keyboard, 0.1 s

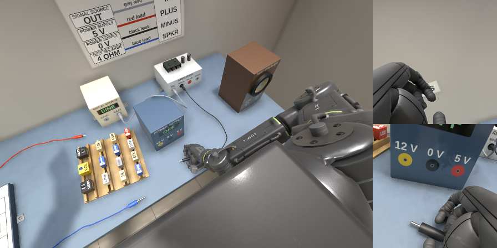R -1 668 258, -42 90 -12, -27 0 96, 13, tips 14 22 90, 14 58 92, 5 36 62, -8 34 55, -18 33 50. L -471 359 135, -2 78 63, 63 50 -60, 8, tips 14 -25 90, 14 -55 92, 5 -36 62, -8 -34 56, -18 -33 50. Base. Head -32 57. Camera 1466, 0 84 54, 100 0 0

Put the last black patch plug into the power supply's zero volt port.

R> f1 s1 q1 x5 thumb 0 5 0 index 0 -5 0
